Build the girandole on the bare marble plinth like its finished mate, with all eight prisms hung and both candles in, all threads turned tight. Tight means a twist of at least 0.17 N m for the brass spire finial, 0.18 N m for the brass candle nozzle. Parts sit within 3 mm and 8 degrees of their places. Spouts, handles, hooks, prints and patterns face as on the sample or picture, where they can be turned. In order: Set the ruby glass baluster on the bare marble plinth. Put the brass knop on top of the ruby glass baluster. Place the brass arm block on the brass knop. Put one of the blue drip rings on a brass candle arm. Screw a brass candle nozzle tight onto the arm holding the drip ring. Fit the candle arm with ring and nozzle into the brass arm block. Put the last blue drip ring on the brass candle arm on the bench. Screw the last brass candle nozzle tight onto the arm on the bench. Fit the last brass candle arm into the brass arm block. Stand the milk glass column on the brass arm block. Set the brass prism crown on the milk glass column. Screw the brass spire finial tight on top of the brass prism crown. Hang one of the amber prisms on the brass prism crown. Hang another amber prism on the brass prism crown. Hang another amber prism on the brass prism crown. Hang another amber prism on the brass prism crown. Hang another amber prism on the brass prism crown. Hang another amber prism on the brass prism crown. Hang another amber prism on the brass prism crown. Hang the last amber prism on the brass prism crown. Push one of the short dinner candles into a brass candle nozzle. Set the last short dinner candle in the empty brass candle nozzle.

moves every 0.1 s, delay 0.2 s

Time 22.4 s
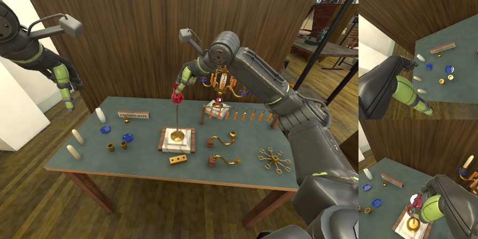C541 R497569369448586495491500600013t516528624i516566625m506545563r490543556l478542551e586565319 L424551334500600500534500406096t515512623i521394624m504394625r487393622l472396602e384535260 E481541

R500542499e508516492
R500542499
R500542498
R500542498
R500540499
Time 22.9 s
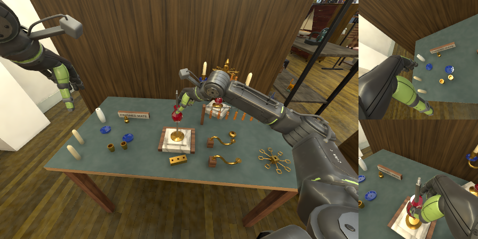C541 R497593369448586495491500600013t516528624i516566625m506545563r490543556l478542551e591575314 L424551334500600500534500406096t515512623i521394624m504394625r487393622l472396602e384536260 E481541

R501536499
R500528498
R500519499
R500509499
hold
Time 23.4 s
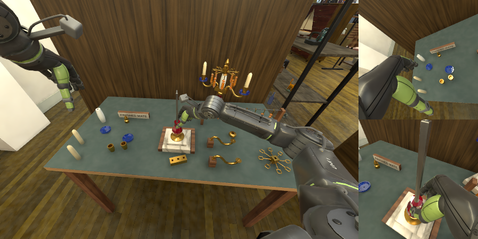C541 R497612369448586495491500600013t516528624i516566625m506545563r490543556l478542551e592582311 L424551334500600500534500406096t515512623i521394624m504394625r487393622l472396602e384536260 E481541

hold
Rt501519494i502483495
R500498499t501515496i502487497
Rt500505499i501495499
Rt500499500i500501500
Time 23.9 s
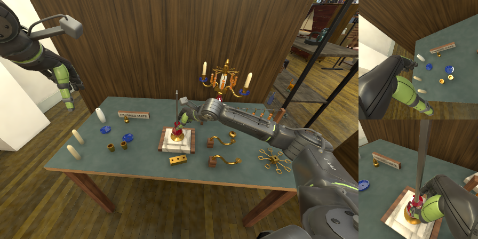C541 R497613369448586495491500600013t516528624i515566625m506545563r490543556l478542551e592583311 L424551334500600500534500406096t515512623i521394624m504394625r487393622l472396602e384536260 E481541

Rt500497500i500503500
Rt500495500i500505500
Rt500485500i500514500m500499505r500498504l500498504
Rt500487500i500510500m500498507r500499504l500499503
Rt500492500m500498507r500498507l501498506
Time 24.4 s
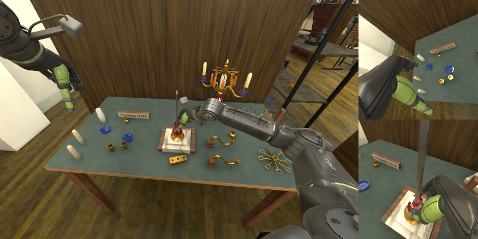C541 R497612369448586495491500600023t516521625i515574625m506545564r490542556l478541551e592583311 L424551334500600500534500406096t515512623i521394624m504394625r487393622l472396602e384536260 E481541

Rm500500506
Rt499500500m500500504r500500504l500500503
R502498499m500500503r500500502l500500502
R511494500r500500502l500500502
R523490501
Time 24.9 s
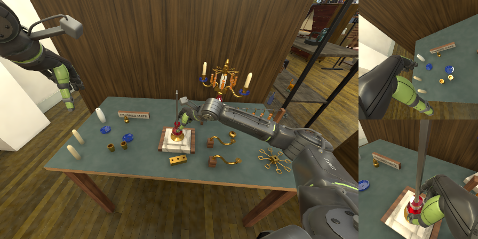C541 R497612369448586495491500600034t515513625i515580625m506543573r490541564l478540558e592583311 L424551334500600500534500406096t515512623i521394624m504394625r487393622l472396602e384536260 E481541

R536488503r500500502
R545490504e529480482
R551496505
R555502507
R556508507
